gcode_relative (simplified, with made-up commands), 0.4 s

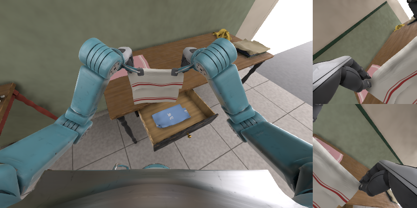R 517 -123 1110, 34 0 -94, 94 0 34, 0, tips 15 40 123, 21 49 125, 6 42 121. L 518 112 1111, 35 0 -94, -94 1 -35, 0, tips 14 -37 125, 22 -49 125, 5 -48 125. Base. Head 0 55. Camera 124 -1 1400, 57 0 -82, 0 -100 0

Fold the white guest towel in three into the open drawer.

M100 (base) -2.3 -115.2 8.7
